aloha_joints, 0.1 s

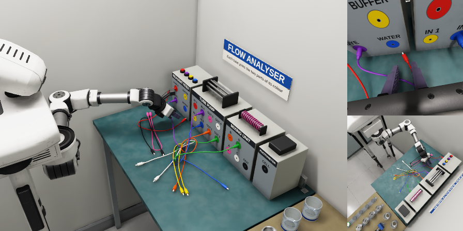R joints -80 91 88 110 119 58 -46, 821 216 62, 70 8 -71, 12 -99 0, 26. Torso joints 572. Base. Camera 150 -954 1028, 40 71 -58, 87 -49 0
[-1.395, 1.585, 1.534, 1.924, 2.072, 1.004, -0.798, 0.23, 0.572, 0.000, 0.000, 0.000]

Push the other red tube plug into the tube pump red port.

[-1.300, 1.565, 1.567, 1.853, 2.194, 1.063, -0.954, 0.21, 0.572, 0.000, 0.000, 0.000]
